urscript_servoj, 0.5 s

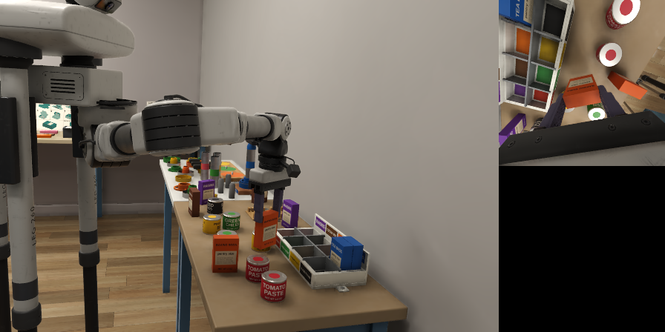R joints 57 103 -86 124 -77 86 -74, 632 41 131, -1 0 -100, -64 -77 0, 59. Torso joints 608. Base. Camera 621 -958 452, -4 98 -20, 100 6 6
servoj([1.0011, 1.7940, -1.5020, 2.1618, -1.3375, 1.5032, -1.2898])
rq_move(118)
set_torso([0.608])
set_base([0.000, 0.000, 0.0000])

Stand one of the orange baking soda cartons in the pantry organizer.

servoj([0.9196, 1.7658, -1.4966, 1.9966, -1.3588, 1.5564, -1.7382])
rq_move(120)
set_base([0.000, 0.000, 0.0001])
